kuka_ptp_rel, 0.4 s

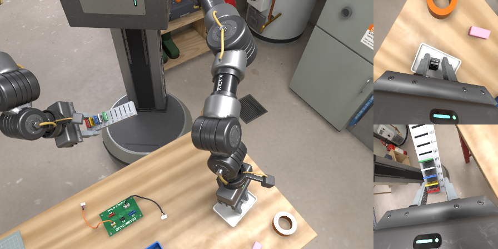R joints 106 3 -125 66 -43 67 -116, 534 -5 111, -51 41 -75, 85 37 -37, 39. L joints 95 21 -122 42 -71 6 -5, 708 425 22, 16 29 -94, 87 -49 0, 32. Torso joints 685. Camera 985 288 790, -57 -3 -82, -5 100 0

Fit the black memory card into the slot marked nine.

R: PTP_REL {A1 -0.02, A2 -0.08, A3 -0.07, A4 -0.15, A5 0.02, A6 0.10, A7 -0.02}
R: GRIP(29.2)
L: PTP_REL {A1 -0.62, A2 -0.51, A3 -0.34, A4 -1.43, A5 0.46, A6 0.50, A7 -0.57}
